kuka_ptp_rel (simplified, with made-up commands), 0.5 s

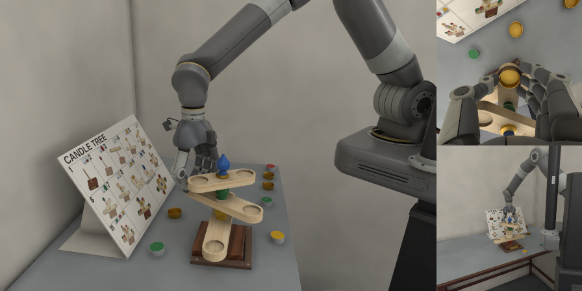R joints -59 35 -7 98 -12 57 118, 401 448 169, 1 -4 -100, 14 -99 4, 40, tips 0 -32 176, 30 28 178, 0 31 178, -30 28 178. Torso joints 783. Base. Camera -168 933 544, 66 -66 -34, -70 -71 3

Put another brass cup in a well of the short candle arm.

PTP_REL {A1 0.12, A2 -1.05, A3 -0.18, A4 -0.47, A5 -0.63, A6 1.82, A7 -0.78}
GRIP(53.5)
SET_thumb({thumb_x 0.0, thumb_y -7.6, thumb_z 0.1})
SET_index({index_x 0.0, index_y 7.5, index_z 0.1})
SET_middle({middle_x 0.0, middle_y 6.5, middle_z 0.2})
SET_ring({ring_x 0.0, ring_y 7.3, ring_z 0.0})
